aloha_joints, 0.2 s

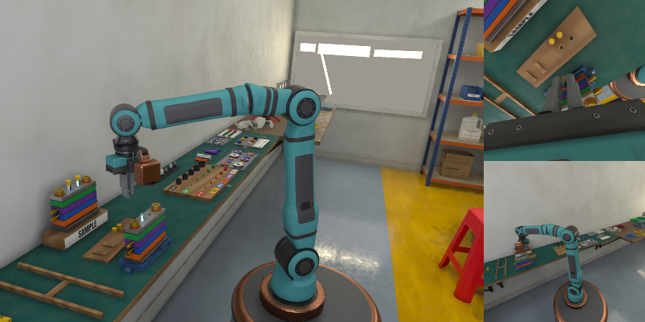R joints -13 2 98 0 80 -120, 659 138 962, 0 0 -100, -73 -68 0, 10. Base. Camera 435 1218 1442, -11 -94 -32, -99 9 6
[-0.227, 0.028, 1.707, -0.001, 1.398, -2.098, 0.09, 0.000, 0.000, 0.000]

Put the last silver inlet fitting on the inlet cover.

[-0.288, -0.011, 1.720, 0.001, 1.426, -2.543, 0.00, 0.000, 0.000, 0.000]
